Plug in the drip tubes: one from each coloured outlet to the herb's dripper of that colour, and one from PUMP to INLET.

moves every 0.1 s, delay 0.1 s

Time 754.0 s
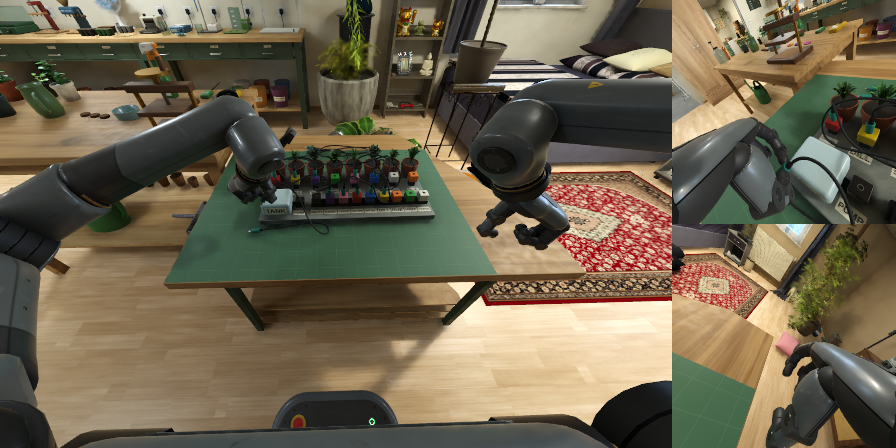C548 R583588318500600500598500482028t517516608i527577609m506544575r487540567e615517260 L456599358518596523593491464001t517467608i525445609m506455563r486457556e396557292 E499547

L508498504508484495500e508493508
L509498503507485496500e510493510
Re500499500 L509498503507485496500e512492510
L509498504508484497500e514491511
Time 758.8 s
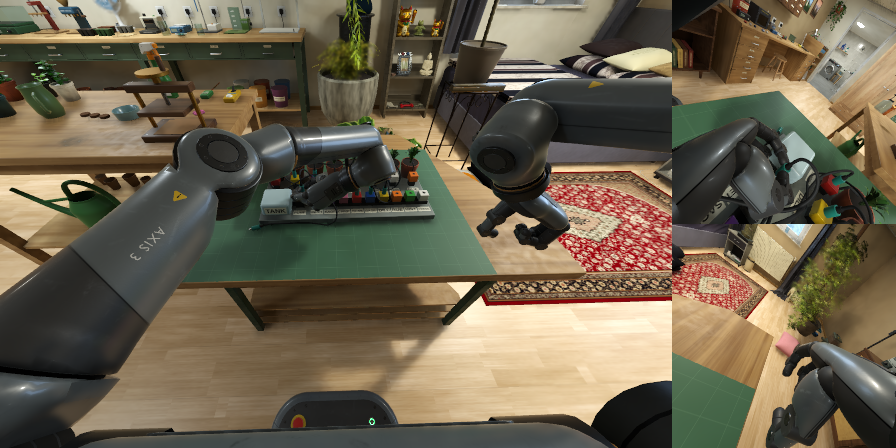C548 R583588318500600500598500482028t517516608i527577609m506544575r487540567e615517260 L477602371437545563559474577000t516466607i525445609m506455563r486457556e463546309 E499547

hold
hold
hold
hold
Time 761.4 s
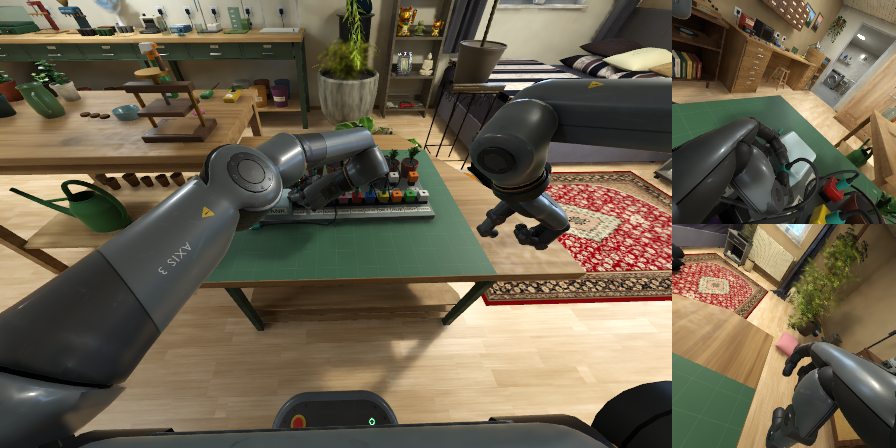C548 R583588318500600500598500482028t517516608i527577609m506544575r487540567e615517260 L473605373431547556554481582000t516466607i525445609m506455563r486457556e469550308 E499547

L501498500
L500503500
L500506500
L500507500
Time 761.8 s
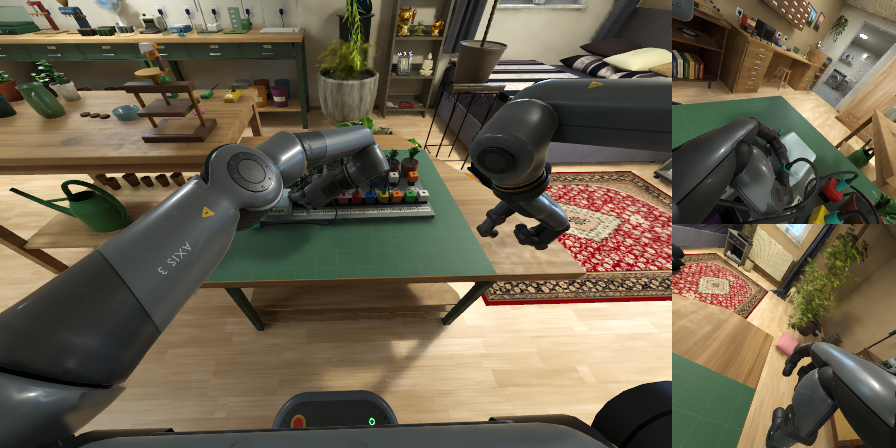C548 R583588318500600500598500482028t517516608i527577609m506544575r487540567e615517260 L474605373431547555553481583000t516466607i525445609m506455563r486457556e469551307 E499547

L500506500
L500505500
L500504499
L501504499
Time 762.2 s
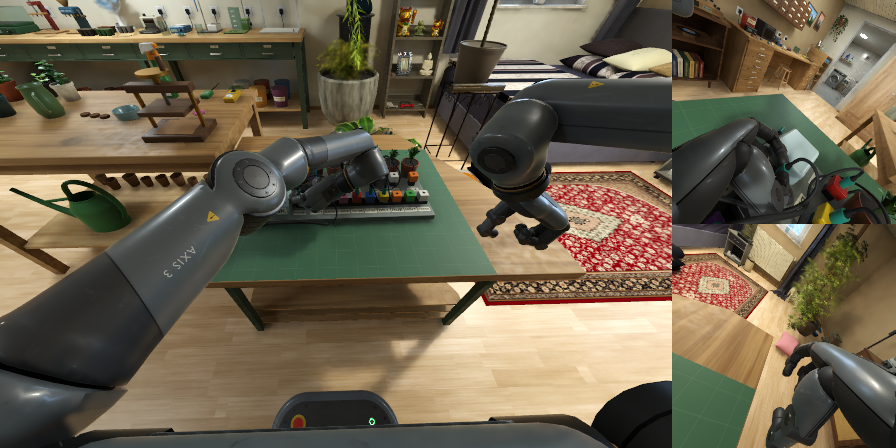C548 R583588318500600500598500482028t517516608i527577609m506544575r487540567e615517260 L474608373431547555553481583000t516466607i525445609m506455563r486457556e470553307 E499547

L501504499
L501504499t502490496i499510494
Lt502488495i499512493
Lt503486494i499513492
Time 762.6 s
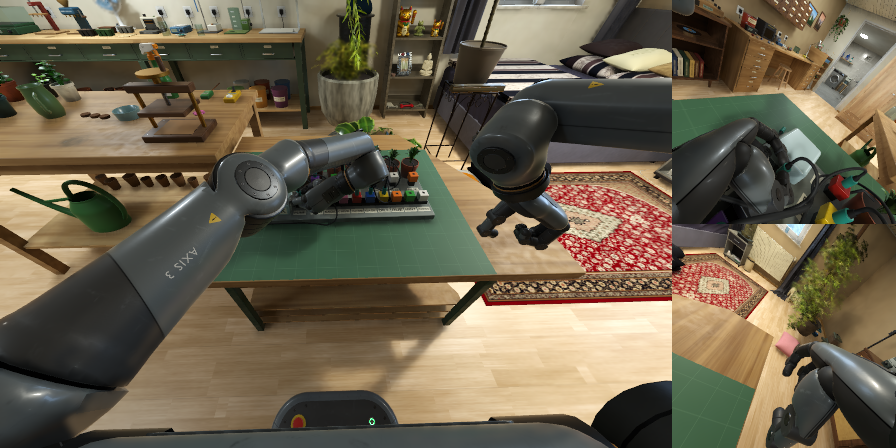C548 R583588318500600500598500482028t517516608i527577609m506544575r487540567e615517260 L474608373431547555553480583000t516466607i525445609m506455563r486457556e470554307 E499547

Lt503485493i499515491
Lt504483492i499516489
Lt505479489i499519486m500500501r500500501
L501506499t506472483i498525478
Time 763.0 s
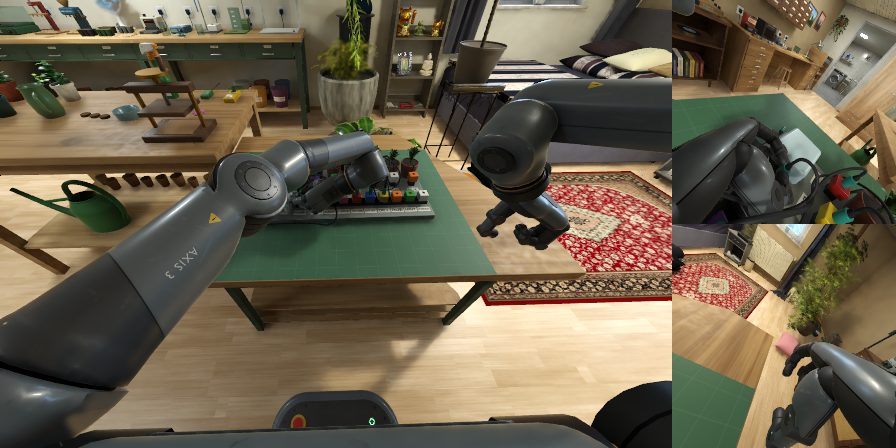C548 R583588318500600500598500482028t517516608i527577609m506544575r487540567e615517260 L474608373431547555553480583000t516466607i525445610m506455563r486457556e470553307 E499547

L501508499t507471482i498526477
hold
L500507499t508471481
hold
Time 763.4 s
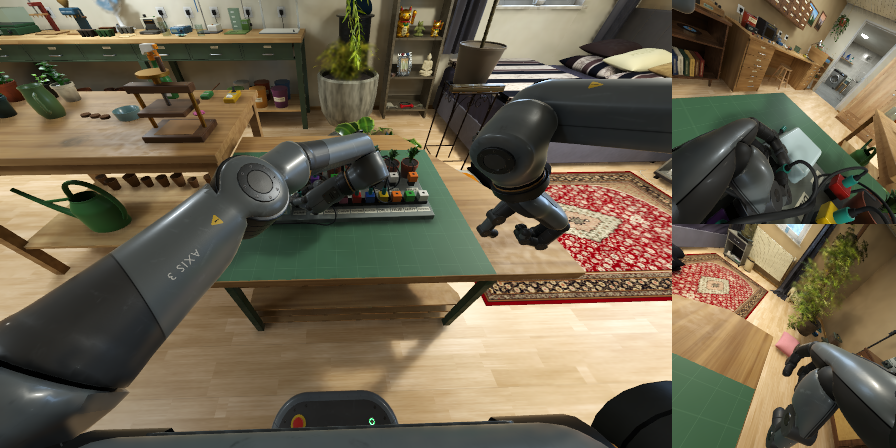C548 R583588318500600500598500482028t517516608i527577609m506544575r487540567e615517260 L474609373431547556553480582000t514466607i525446610m506455564r486457557e470554307 E499547

Li498526476
hold
L501503499
L501500500
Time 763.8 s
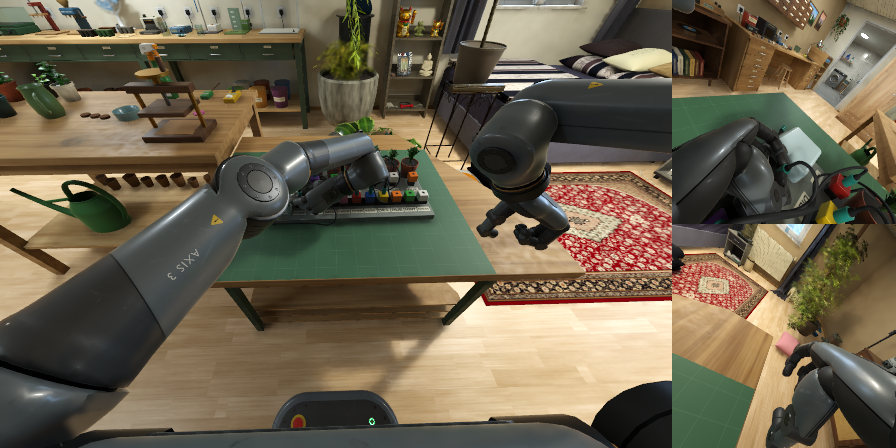C548 R583588318500600500598500482028t517516608i527577609m506544575r487540567e615517260 L474609373431547555553480582000t513466607i525446610m506455564r486457557e470554307 E499547

L500500500
hold
hold
hold
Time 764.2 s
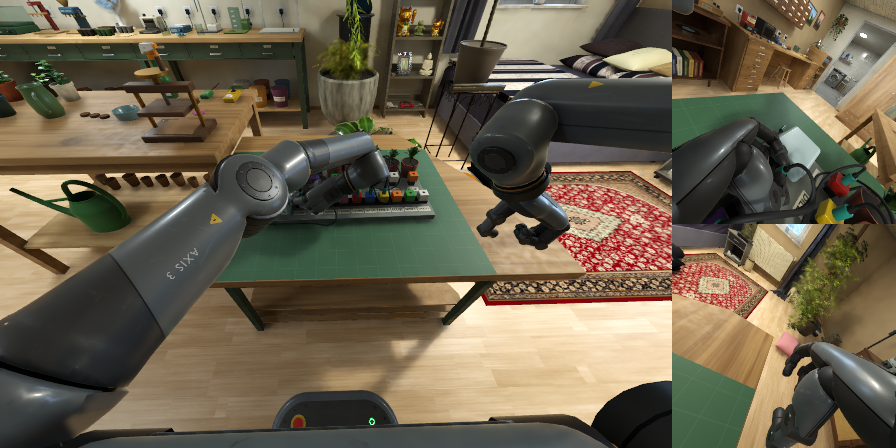C548 R583588318500600500598500482028t517516608i527577609m506544575r487540567e615517260 L474609373432547556553480582000t512465607i524447610m506455564r486456557e470554307 E499547

Lt510473484i498523479
L500500499t508485492i499512489m500501504r500502503
L500500499500499499500t506499499i500497497m500501508r500503507
Lt505505501i501491499m500499508r500503509
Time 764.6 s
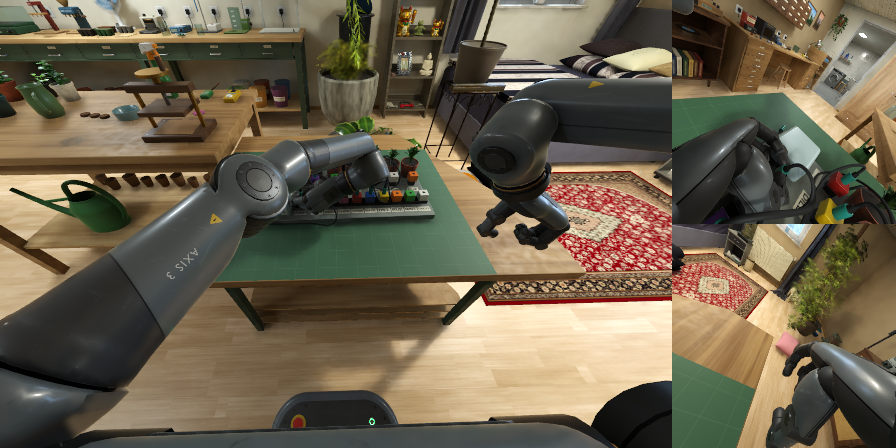C548 R583588318500600500598500482028t517516608i527577609m506544575r487540567e615517260 L475609373432547556553480582000t513465607i525445610m506456568r487458559e470553307 E499547

Lt505505501i501491499m500500506r500502508
Lt503505501i501493500m500500504r500501505
Lt501502500i500498500r500500504
Lr500500503
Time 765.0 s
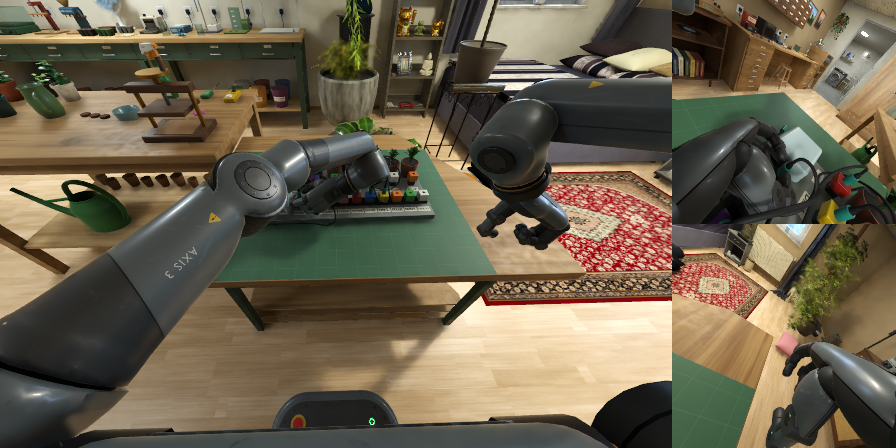C548 R583588318500600500598500482028t517516608i527577609m506544575r487540567e615517260 L475609372432548556553480582007t518470608i525437609m506456575r487460567e470553307 E499547

hold
L498500501500500500500
L498502501500501496500t499499500
L497503501499502492500
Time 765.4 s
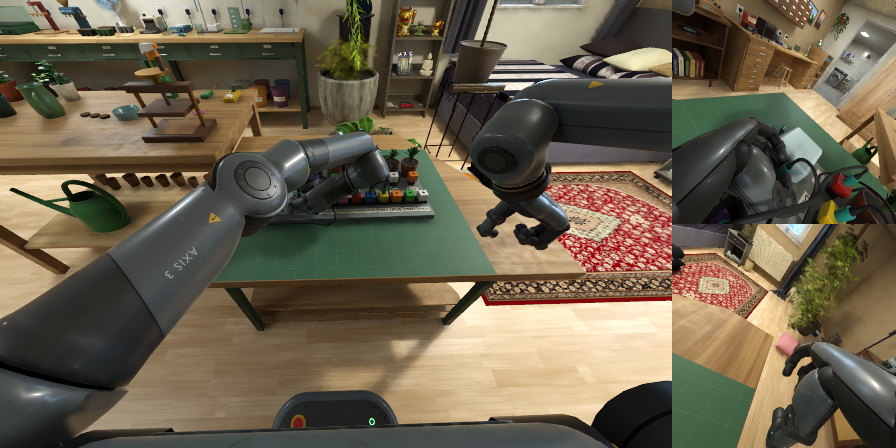C548 R583588318500600500598500482028t517516608i527577609m506544575r487540567e615517260 L474609373433549556553479582007t518470607i525438608m506456575r487460569e468552308 E499547

L497502501499502494500i500500501r500500499
L498501501r500500498
hold
Li500498501
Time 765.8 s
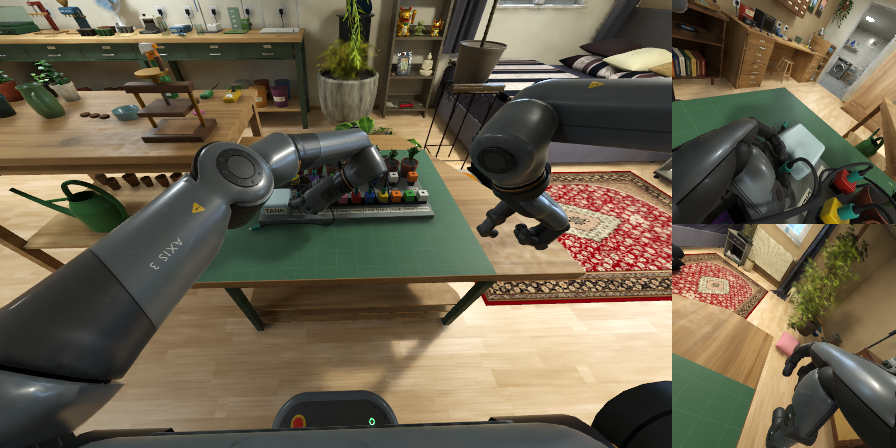C548 R583588318500600500598500482028t517516608i527577609m506544575r487540567e615517260 L474610373437553556553477582005t517469607i525439609m506456575r487460567e466550309 E499547

hold
hold
Lt500495500i499505500
hold
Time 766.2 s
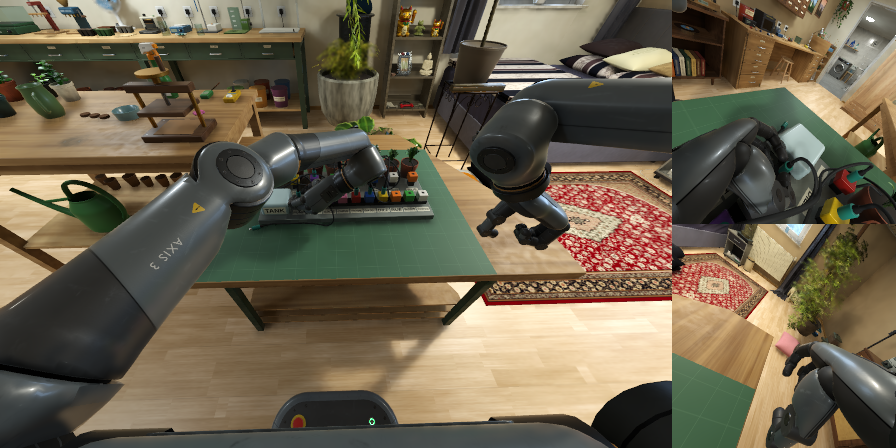C548 R583588318500600500598500482028t517516608i527577609m506544575r487540567e615517260 L474610373437553556553477582004t517468607i525440609m506456575r487460567e466550309 E499547

Li499505500
Lt500502500i500501500
Lt501495497i499506496m500500499r500500498
Lt502488494i499512492m500500497r500500497
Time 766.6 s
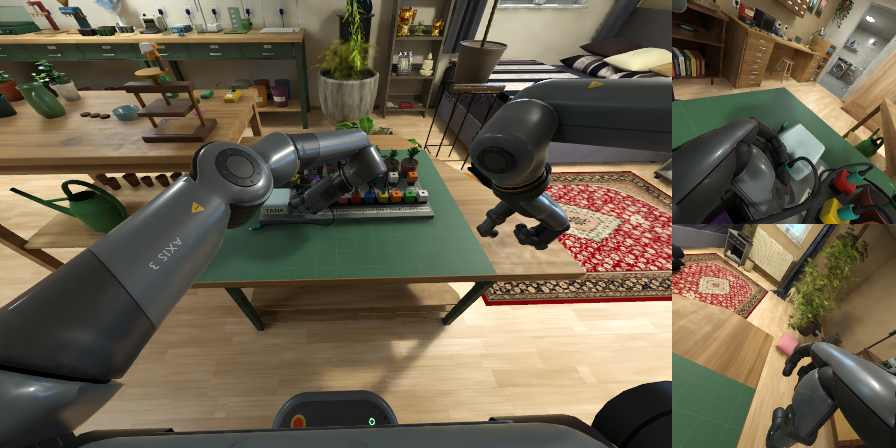C548 R583588318500600500598500482028t517516608i527577609m506544575r487540567e615517260 L474610373437553556553477581000t517466607i525443609m506456575r487460567e465550309 E499547

Lt502486493i499514491r500500497
Lt502490496i499510494m500500497r500500497
Lt501493497i499508496m500500497r500500497
Lm500500497r500500497
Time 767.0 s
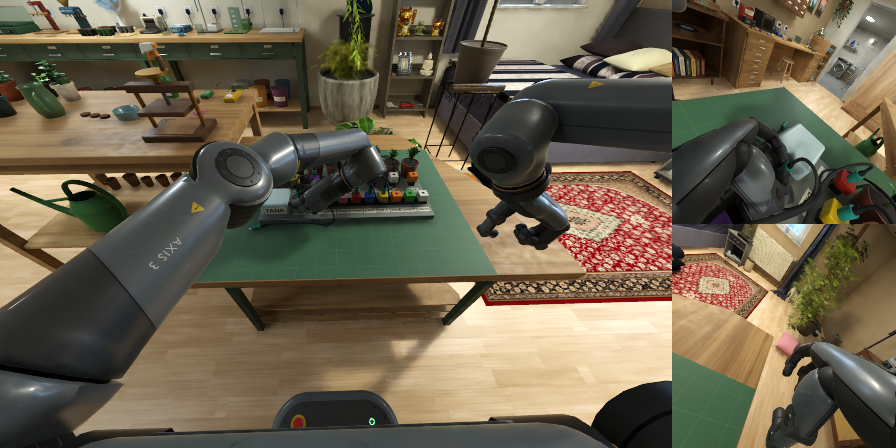C548 R583588318500600500598500482028t517516608i527577609m506544575r487540567e615517260 L474610373437553556553477581000t517466607i525443609m506456571r487460562e465550309 E499547

Lm500500497r500500497
Lm500500497r500500497
hold
L501500500t502489495i499512493m500500497r500499498
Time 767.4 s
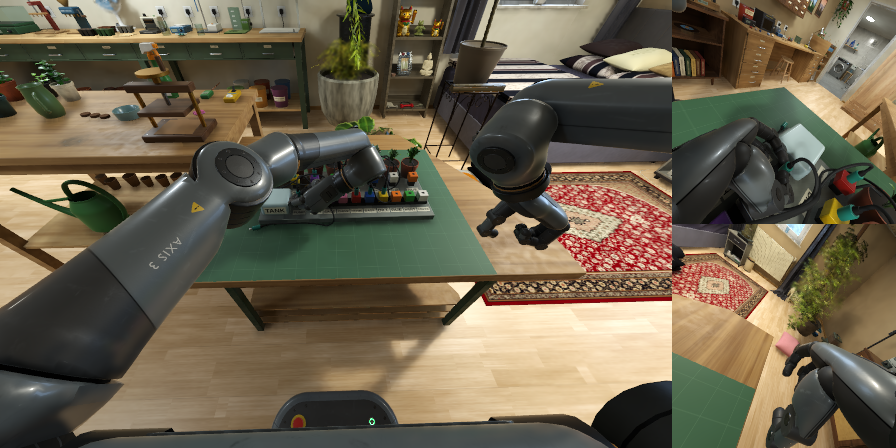C548 R583588318500600500598500482028t517516608i527577609m506544575r487540567e615517260 L474610373437553556553477581000t517466607i525443609m506456567r487460559e465550309 E499547

L502500499t503486494i499514492m500500497
Lt503485492i499515490
Lt504481490i499518487r500499499
L501503499t504479488i498521485m500499499
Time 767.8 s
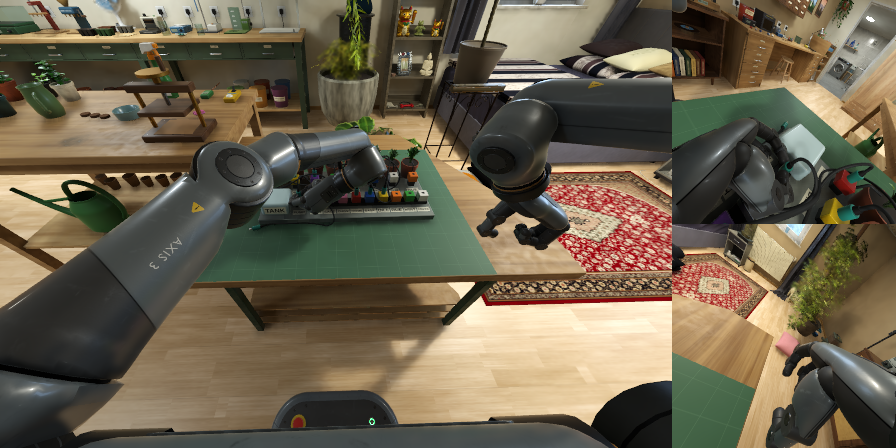C548 R583588318500600500598500482028t517516608i527577609m506544575r487540567e615517260 L474610373437553556553477581000t516465608i525443610m506456564r487458557e466550309 E499547

L501506499t505476485i498523482r500499499
L501509498t506474483i498525480
L502512499t507471481i498527477
L502515499
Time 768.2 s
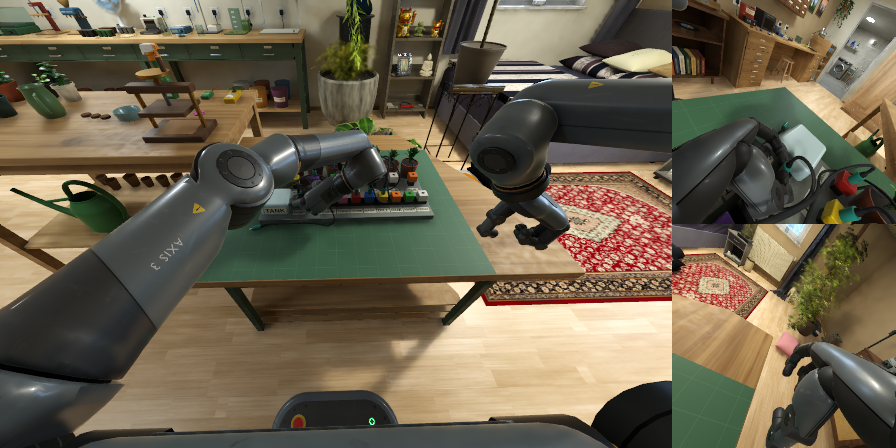C548 R583588318500600500598500482028t517516608i527577609m506544575r487540567e615517260 L474611373436552557553476581000t516465608i525444610m506455563r486457557e466551309 E499547

L501515499
L501515499
hold
Lt504469478
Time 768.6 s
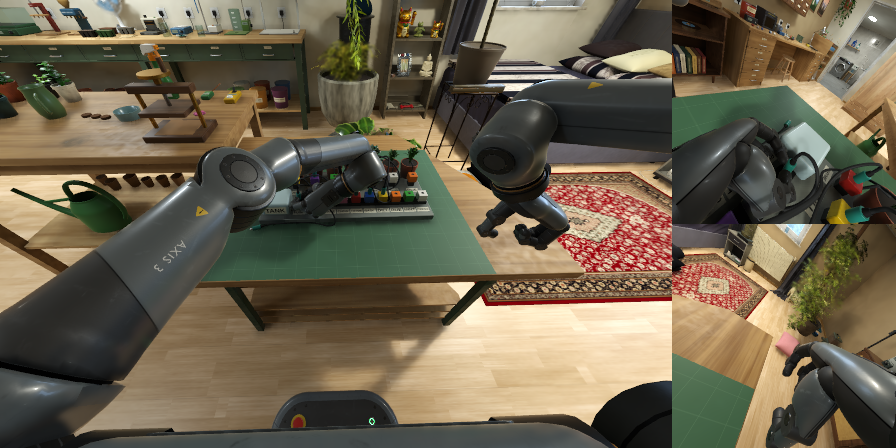C548 R583588318500600500598500482028t517516608i527577609m506544575r487540567e615517261 L475612372437553557553475581000t519466609i525445609m506455563r486457557e466552309 E499547

hold
hold
L500506501
L499503501
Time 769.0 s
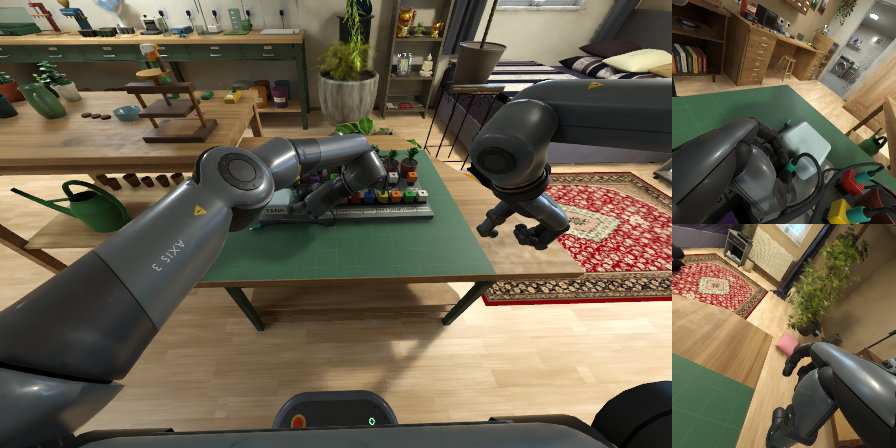C548 R583588318500600500598500482028t517516608i527577609m506544575r487540567e615517261 L475612372437553557553475581000t519466609i525445609m506455563r486457557e465552309 E499547

L499502501
L499502500
hold
hold
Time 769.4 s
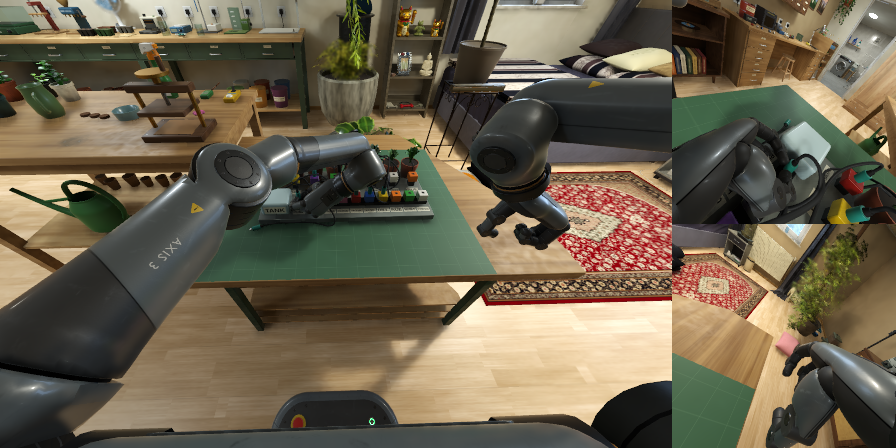C548 R583588318500600500598500482028t517516608i527577609m506544575r487540567e615517260 L474612372437554557553475581000t519466610i525445609m506455563r486457557e465551309 E499547

L500501500500500500500t504471480i498525480m500501501r500500501
Lt501482489i499514490m500501505r500501504
L500500500500500500500t499498497i500499498m500500506r500502508
Lt499504499i501493500m500501508r500500507
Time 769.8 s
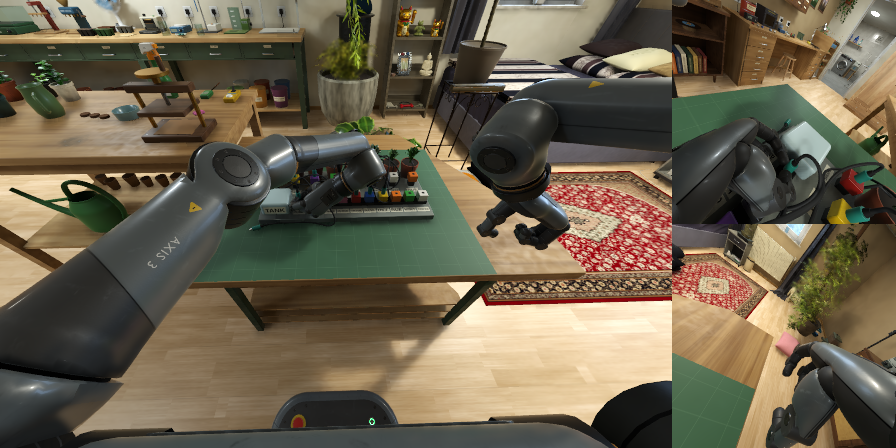C548 R583588318500600500598500482028t517516608i527577609m506544575r487540567e615517260 L475612372438554557552474581000t518466609i525444609m506456568r487459561e464551309 E499547

L500498499t499504499i501492500m500501507r500500503
L500496499t499505499r500500503
L499494500i500499500r500501504
L499494500t499501499r500501503
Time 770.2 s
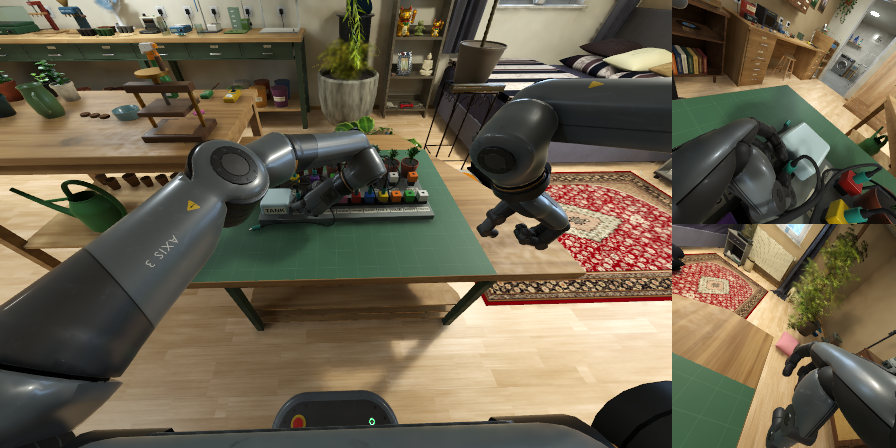C548 R583588318500600500598500482028t517516608i527577609m506544575r487540567e615517260 L475610372438554557552475581007t518471607i525437609m506457574r487459566e464550309 E499547

L499496500t500499500r500500501
L499498500
hold
hold
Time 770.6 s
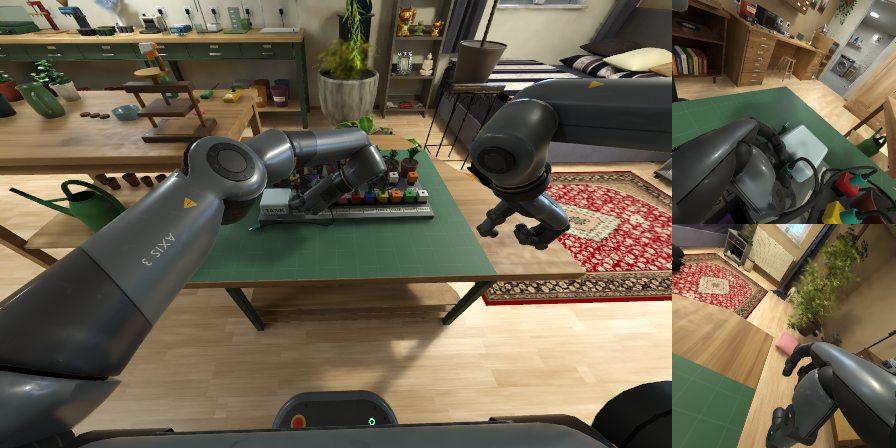C548 R583588318500600500598500482028t517516608i527577609m506544575r487540567e615517260 L474609372438554557552475581006t517470607i525438609m506457575r487459567e464549309 E499547

Li500499500
hold
L499500501500499500500
L498500502499497500500
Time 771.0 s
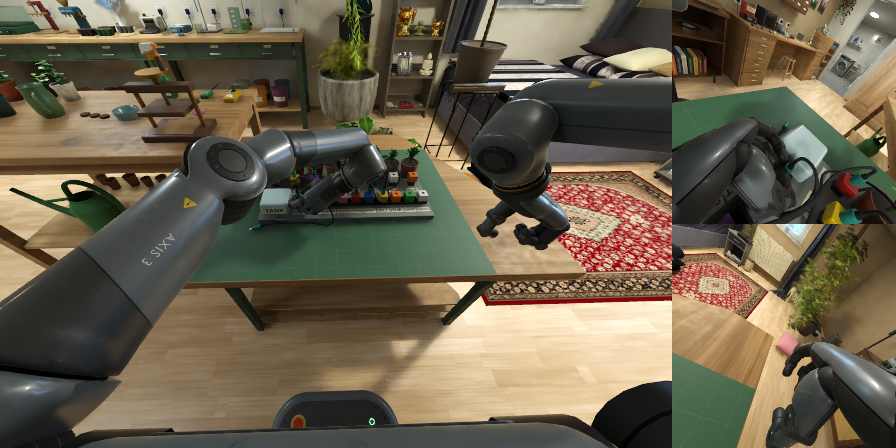C548 R583588318500600500598500482028t517516608i527577609m506544575r487540567e615517260 L474609372437554556552475582006t517469607i525438609m506457575r487459567e464549309 E499547

L498501503498495499500
L497501503498495499500i500499501
L497501502498496499500
Lr500501500
